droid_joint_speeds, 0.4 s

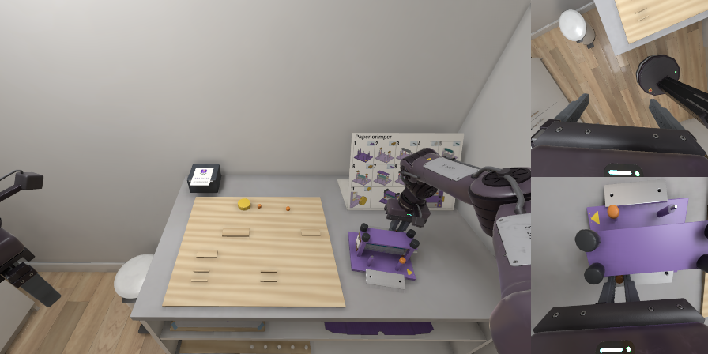R joints 80 54 -121 37 -59 26 -69, 489 -603 74, 0 0 -100, 48 88 0, 15. L joints 145 46 -139 111 -73 31 98, 453 270 351, 0 0 -100, -71 -70 0, 110. Torso joints 877. Base. Camera 137 -29 738, 73 -25 -64, -32 -95 0

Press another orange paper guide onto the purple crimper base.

[-0.07, -0.07, -0.01, -0.11, 0.04, 0.06, 0.00, 0.92, -0.01, -0.02, 0.00, -0.01, 0.00, 0.01, 0.00, 0.00, 0.000, 0.000, 0.000, 0.000]
